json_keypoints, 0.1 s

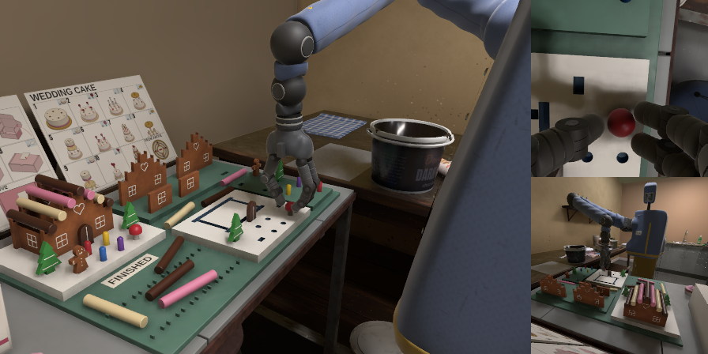R 570 -201 70, -4 -6 -100, -98 -17 5, 24, tips 0 -25 177, 15 22 179, -15 22 178. Camera 13 620 503, 57 -74 -36, -78 -62 4
{"arm": {"points": [574.5, -194.5, 189.5, 591.6, -197.5, 68.7, 547.8, -205.1, 70.9], "thumb": [0.0, -25.1, 176.6], "index": [15.2, 22.0, 178.8], "middle": [-15.2, 21.8, 177.9]}}

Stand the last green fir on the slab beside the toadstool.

{"arm": {"points": [586.8, -213.6, 208.4, 603.4, -210.1, 87.5, 558.7, -218.0, 89.7], "thumb": [0.0, -23.1, 176.6], "index": [15.2, 22.0, 177.8], "middle": [-15.2, 20.8, 177.9]}}
